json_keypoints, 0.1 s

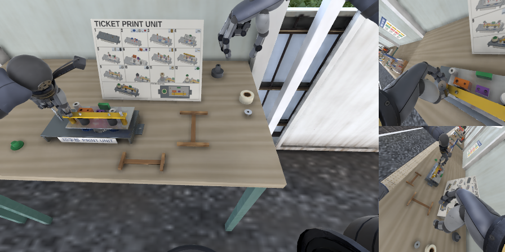R 518 -258 1143, 0 0 -100, 34 94 0, 45, tips 15 17 124, 23 76 125, 7 76 125, -10 41 66, -21 39 60. L 619 257 963, 0 0 -100, -85 -52 0, 20, tips 16 -29 124, 25 -63 125, 6 -66 125, -10 -42 56, -22 -42 51. Base. Head -14 50. Camera 121 -29 1377, 63 -15 -77, -24 -97 -1
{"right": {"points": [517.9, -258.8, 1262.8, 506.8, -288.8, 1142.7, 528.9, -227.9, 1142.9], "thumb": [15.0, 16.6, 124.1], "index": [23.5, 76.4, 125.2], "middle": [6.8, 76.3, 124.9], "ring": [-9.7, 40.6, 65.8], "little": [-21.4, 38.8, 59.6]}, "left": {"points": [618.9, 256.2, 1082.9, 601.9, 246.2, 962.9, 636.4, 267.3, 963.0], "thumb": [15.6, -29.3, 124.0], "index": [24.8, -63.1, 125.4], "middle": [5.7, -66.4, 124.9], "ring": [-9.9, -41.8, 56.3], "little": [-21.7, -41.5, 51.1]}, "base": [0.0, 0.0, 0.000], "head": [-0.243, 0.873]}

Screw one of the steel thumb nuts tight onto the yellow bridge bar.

{"right": {"points": [517.5, -258.4, 1263.0, 506.4, -288.5, 1142.9, 528.5, -227.6, 1143.1], "thumb": [15.2, 17.2, 124.0], "middle": [6.8, 76.4, 124.8], "ring": [-9.7, 40.7, 65.6], "little": [-21.3, 39.2, 59.5]}, "left": {"points": [617.1, 257.2, 1083.9, 605.7, 253.1, 963.8, 629.4, 262.4, 964.0], "thumb": [16.6, -53.3, 115.0], "index": [21.8, -51.1, 121.4], "middle": [5.4, -53.5, 119.9], "ring": [-10.1, -43.4, 55.6], "little": [-21.3, -41.3, 51.1]}, "head": [-0.240, 0.873]}
